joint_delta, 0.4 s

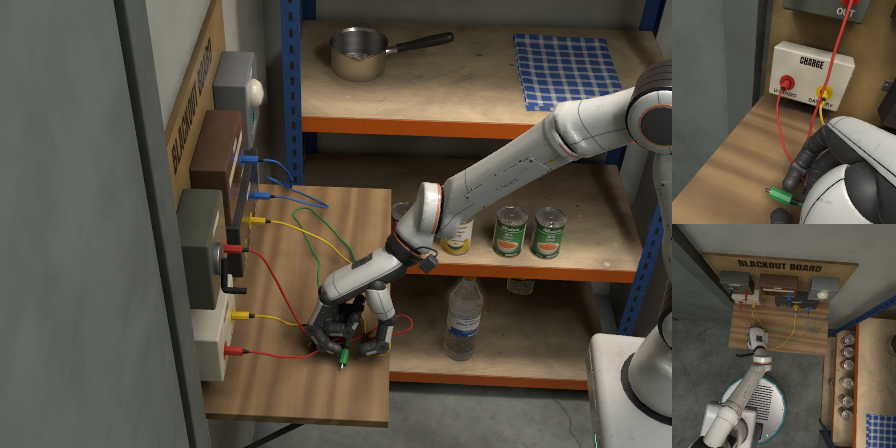R joints 16 15 124 64 38 -84, 598 11 10, -3 41 -91, 100 7 -1, 11, tips 24 44 155, 25 90 157, 9 61 105, -14 57 94, -30 55 84. Torso joints 481. Base. Camera 492 1005 1160, 10 -75 -65, -99 -14 1

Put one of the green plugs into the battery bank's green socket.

R502510496508500488499t500500501i500499500m499501499r500500500l500500500
